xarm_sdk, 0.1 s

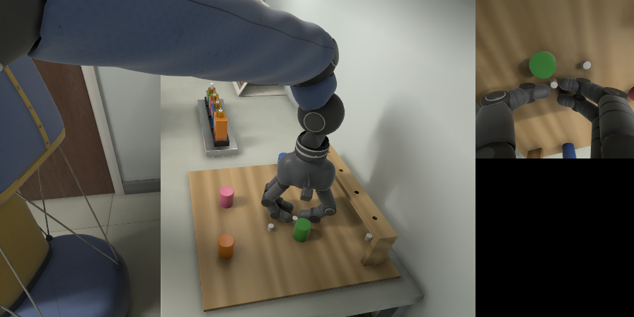R 849 -119 14, 0 0 -100, -99 14 0, 12, tips 0 -19 158, 15 16 160, -15 15 159. Base. Camera 739 -586 531, -4 78 -62, 99 9 5
arm.set_servo_cartesian([849.3, -119.3, 13.9, 179.9, 0.1, -98.0])
arm.set_gripper_position(66)
arm.move_thumb(0.0, -18.6, 158.2)
arm.move_index(15.2, 16.4, 160.0)
arm.move_middle(-15.2, 14.9, 159.1)
base.move(0.0, 0.0, 0.0)

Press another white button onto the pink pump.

arm.set_servo_cartesian([850.4, -121.1, 13.4, 180.0, -0.5, -98.0])
arm.set_gripper_position(72)
arm.move_thumb(0.0, -18.8, 158.2)
arm.move_index(15.2, 16.8, 160.0)
arm.move_middle(-15.2, 16.5, 159.5)
